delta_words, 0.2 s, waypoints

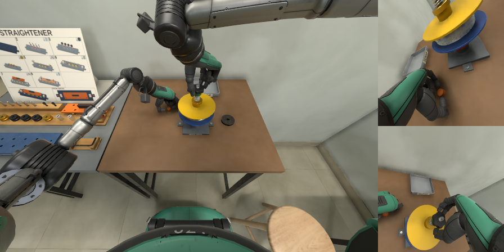R 29 258 344, 0 100 0, 64 0 76, 41, tips 12 18 124, 25 73 125, 6 74 125, -10 43 56, -22 42 51. L -93 448 426, -1 100 0, -92 -1 -39, 17, tips 17 -24 106, 17 -69 108, 6 -44 74, -10 -40 67, -21 -39 59. Base. Head 0 45. Camera 1269, 0 80 60, 100 0 0

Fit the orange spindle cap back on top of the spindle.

R right 0 open 23t502488500i499514500m500513500r500498504l500499504 L down 2 tipaway 0 close 7t501495500i501505500m500500500r500500500l500500500 B500500500 E500500
